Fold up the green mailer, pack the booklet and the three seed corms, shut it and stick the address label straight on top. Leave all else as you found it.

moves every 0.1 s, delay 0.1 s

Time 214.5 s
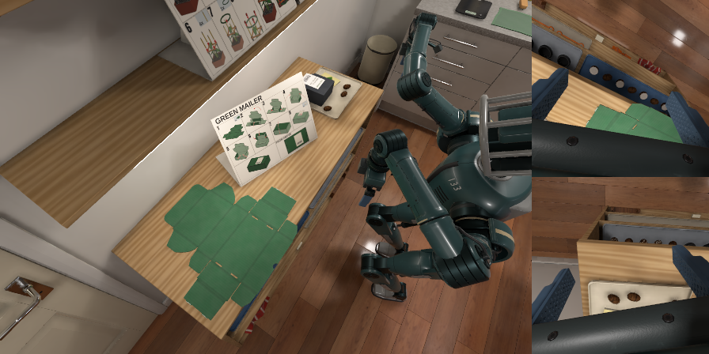C557 R645707513500600500471500404110e621664443 L574697363500600500472500404110e601655294

hold
R500498500 L500497500
R500491500e500491500 L500491500e500491500
R500483500e500482500 L500483500e500482500
R500476500e500477500 L500476500e500477500
R500474500e501477500 L500474500e500477501
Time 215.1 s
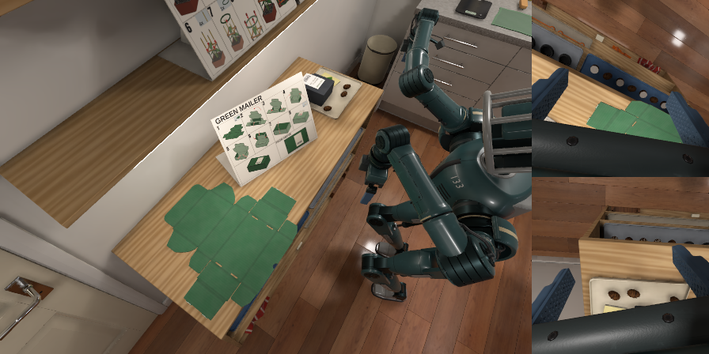C557 R645702513500600500471500404110e621660443 L574692363500600500472500404110e601651295

R500475500e501477500 L500475500e500478501
R500477500e500478500 L500478500e500478500
R500478500e500478500 L500478500e500478500
R500478500e500478500 L500478500e500478500
R500482500e499480500 L500482500e500479499
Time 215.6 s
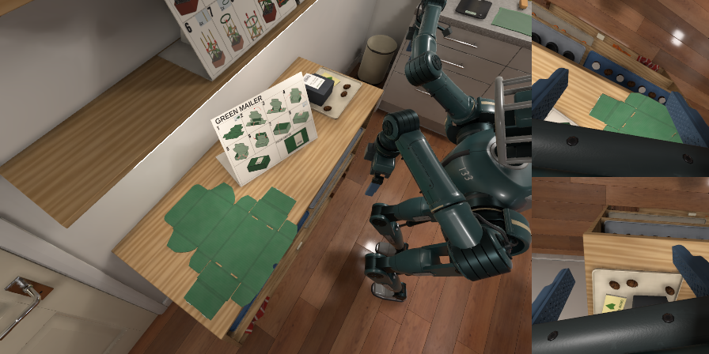C557 R645688513500600500471500404110e621646443 L574678363500600500472500404110e601637295

R500490500e498486500 L500491500e499485499
R500498500
hold
hold
hold
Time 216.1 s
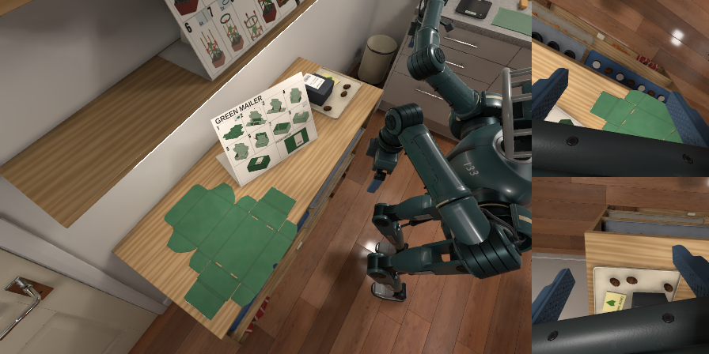C557 R645686513500600500471500404110e620642443 L574676363500600500472500404110e600633294

hold
B500501500
B501503499
B502506498
B503509497
B504512496
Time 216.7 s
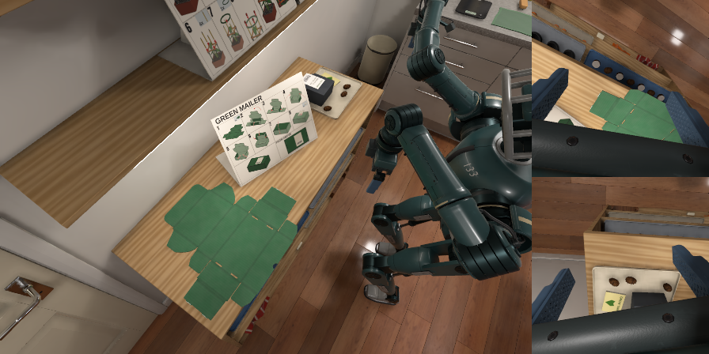C557 R644686512500600500470500404110e620642442 L573675363500600500471500404110e600633294

B504514495
B505517494
B506519494
B507522493
B508524492
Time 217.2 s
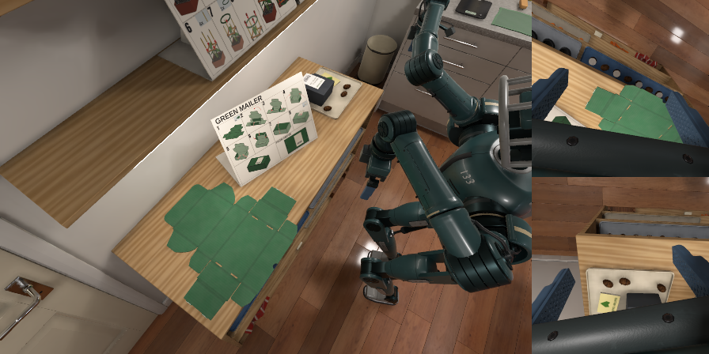C557 R642686505500600500469500405110e617642436 L568675357500600500470500405110e594633288

B509527491
B509529490
B510531489
B510532489
B511534489
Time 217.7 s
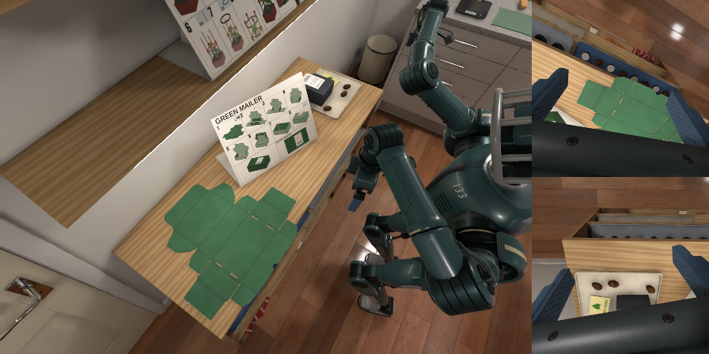C557 R637686492500600500465500406110e609642423 L558675347500600500466500406110e579633277

B512536488
B512538487
B512539487
B513539487
B513540487
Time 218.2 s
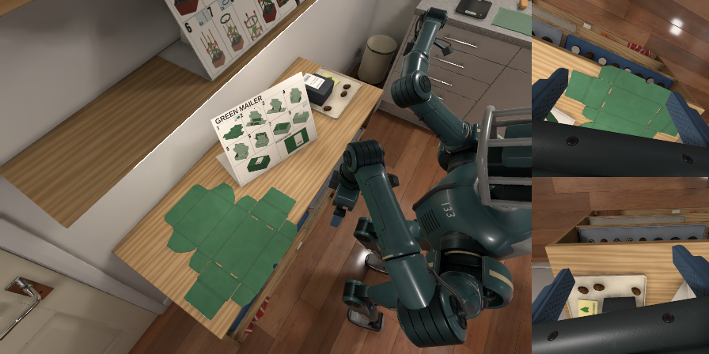C557 R632686479500600500461500408110e601642413 L546675337500600500462500407110e567633267

B513540486
B513541486
B514542486
B514542486
B514542486
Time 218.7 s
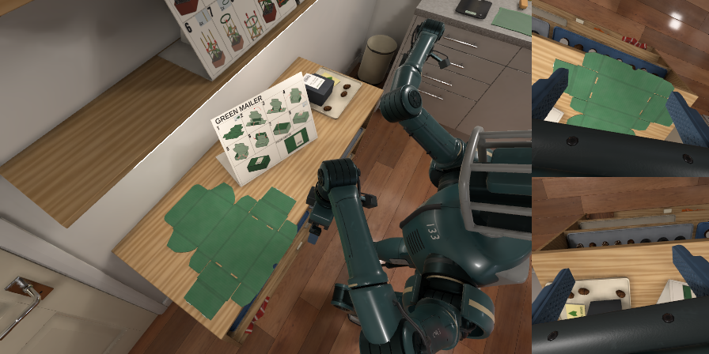C557 R624686463500600500456500410110e590642398 L531675326500600500457500409110e549633255

B513541486
B513540486
B513539487
B512539487
B512538488
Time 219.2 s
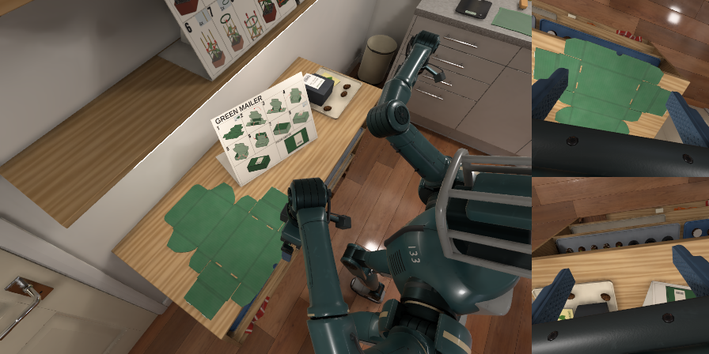C557 R615686447500600500452500412110e579642385 L516675315500600500453500412110e530633243

B512536488
B511535488
B511533488
B510531489
B509529491
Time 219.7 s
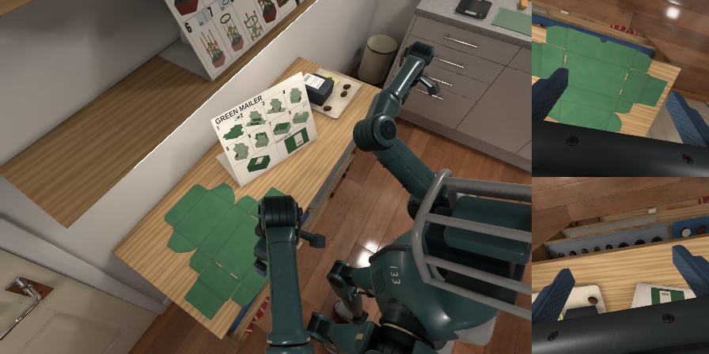C557 R608686434500600500448500414110e568642373 L503675306500600500449500414110e513633234

B508528491
B508525492
B508523492
B507520493
B506518494
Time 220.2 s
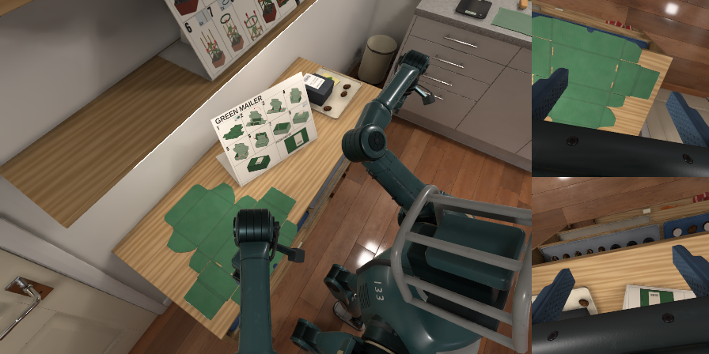C557 R601686425500600500446500416110e559642364 L493675300500600500447500415110e500633227

B504515495
B504512496
B503509497
B502507498
hold
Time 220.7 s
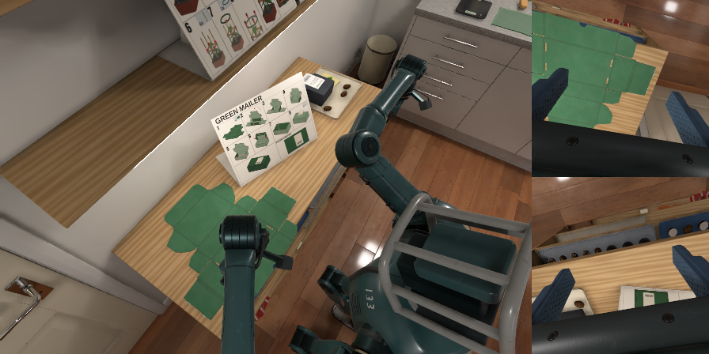C557 R598686420500600500444500417110e555642360 L487675298500600500445500416110e493633224

hold
hold
hold
hold
hold
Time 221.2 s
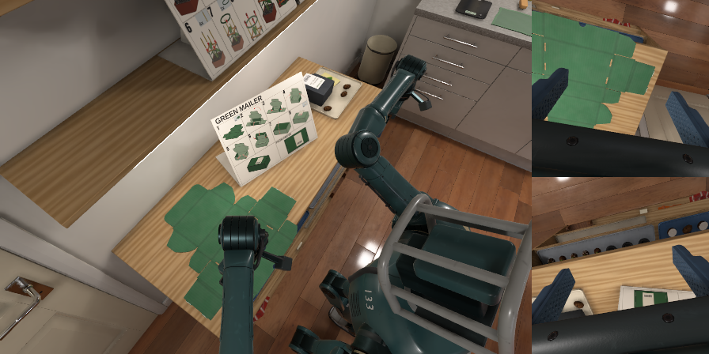C557 R598686420500600500444500417110e554642360 L487675297500600500445500416110e492633224

L501500501
L503501503502499498500
L506502507504497496500
L510504511505494493500
L515504516507492490500
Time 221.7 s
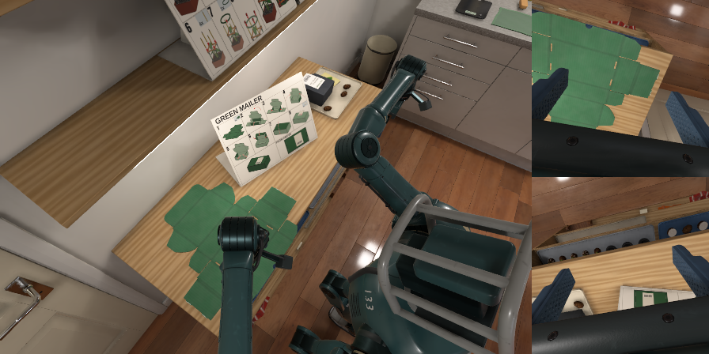C557 R598686420500600500444500417110e554642360 L489676299503600504448505415110e492634223

L519503520509490487500e497504500
L523502523510487484500e497504499
L526499526511484480500e495506499
L528495529511481476500e492509499
L529490532511478473500e492510499
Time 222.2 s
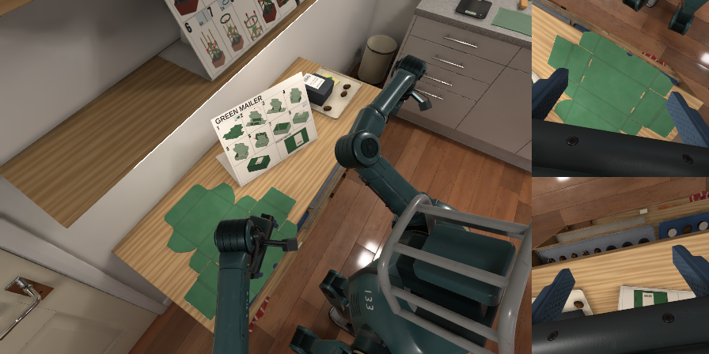C557 R598686420500600500444500417110e554642360 L500677311528593524474531409110e490636224

L530485534510476469500e492511499
L527478535508473464500e491512499
L522472536505471459500e490513499
L514467536503469454500e490513499
L505463536500468450500
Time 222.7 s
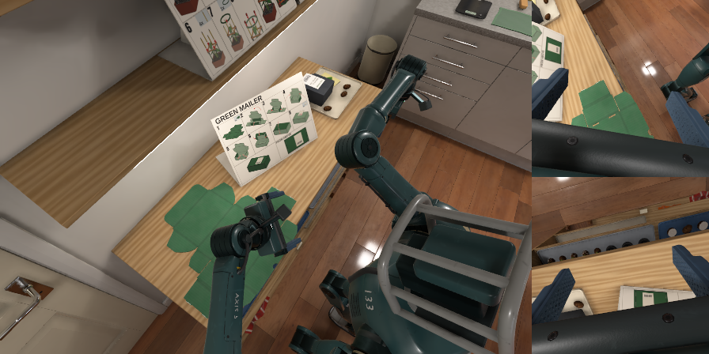C557 R598686420500600500444500417110e554642360 L514666329557560556541538417110e485642224

L493461534498468446500
L481463532495468443500
L468469529492468439500
L456477525490469436500
L446489521489469434500
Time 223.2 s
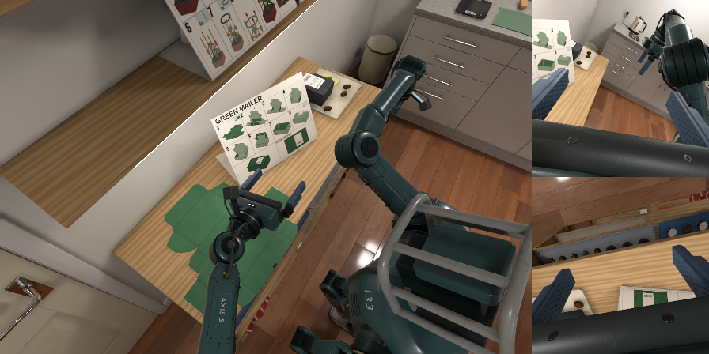C557 R598686420500600500444500417110e554642360 L502648347544505590579451464110e480651223

L439503516488469433500
L436518509488470433500
L437533502488470433500
L441546495487470435500
L448557488487470437500e497511496
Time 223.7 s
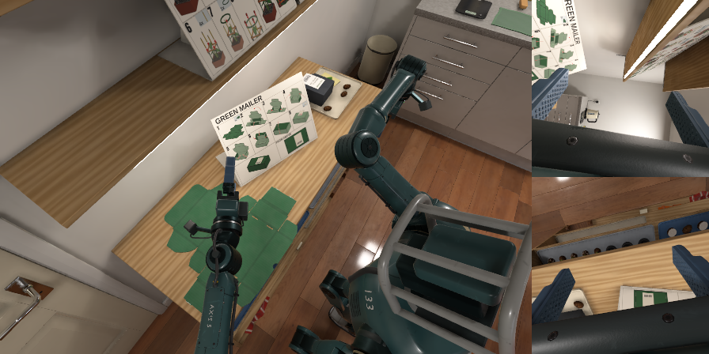C557 R598686420500600500444500417110e554642360 L474657351495502600496400502110e477658221

L457565481487469439500e497511496
L468570474486468443500e497512497
L480572467485468447500e497512497
L491571463484468451500e498510497
L501566459483468456500e498509497
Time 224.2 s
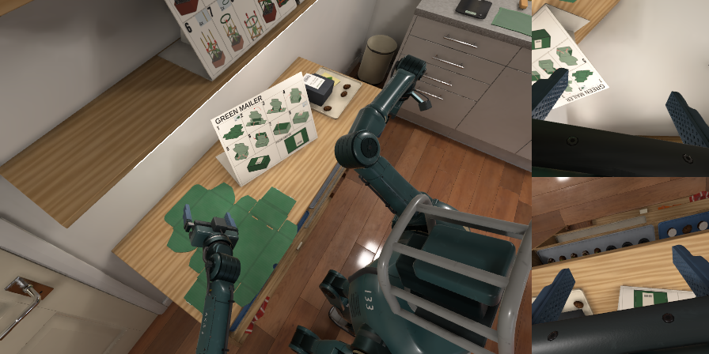C557 R598686420500600500444500417110e554642360 L457691338466549581412454491110e475665219

L509560457482469460500e498509497
L516552456482471465500e498509497
L520545456482473469500e499507497
L522537457482476473500e499507498
L523529460482479477500e499507498
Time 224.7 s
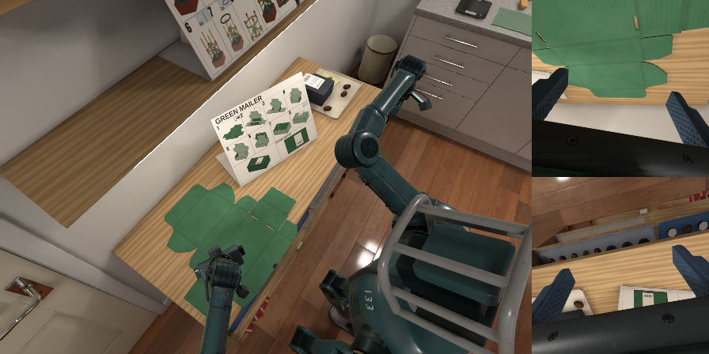C557 R598686420500600500444500417110e554642360 L464720315479588543415505447110e474669217

L523522464483482481500e499506499
L521517469485484484500e499506500
L518512473487487487500
L515509478489490490500
L511506483491493493500
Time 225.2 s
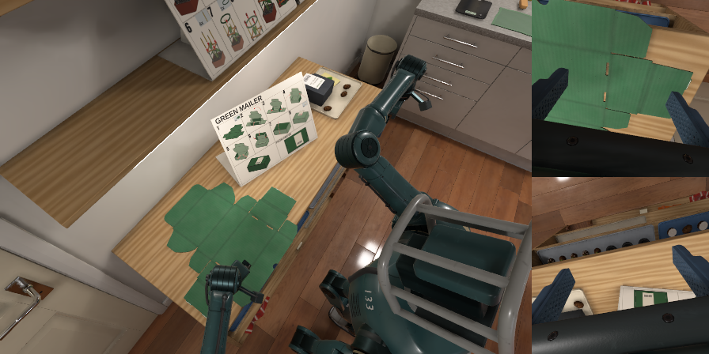C557 R598686420500600500444500417110e554642360 L475729298499599514438510422110e474673216

L508503489494495495500
L504501494497497498500
hold
L500500499499500500500
L500500500
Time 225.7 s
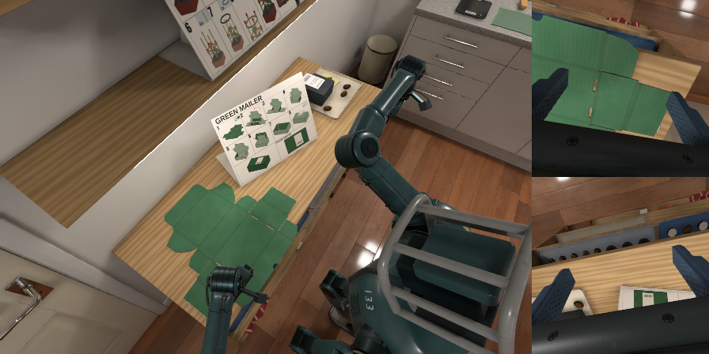C557 R598686420500600500444500417110e554642360 L478731294504600507444508418110e474673215

hold
hold
R501500500
R503500500
R505500501500501499500
R508499501501502498500e499505505
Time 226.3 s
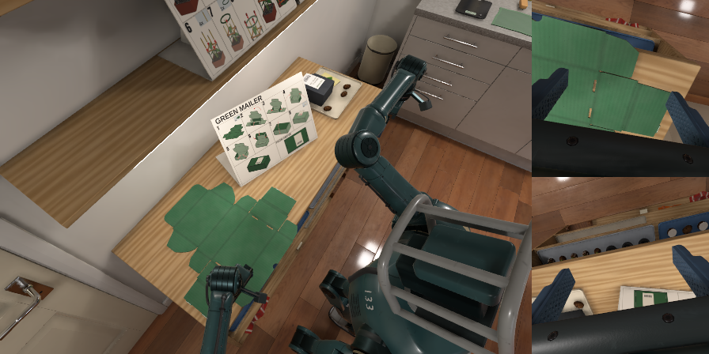C557 R598686420500600500444500417110e555642360 L478731294504600506444508418110e474673216

R510499502501503497500e498508507
R513499502501503497500e498508508
R515498502501503496500e499508509
R518498501502504496500e499510510
R520497501502504495500e499512512
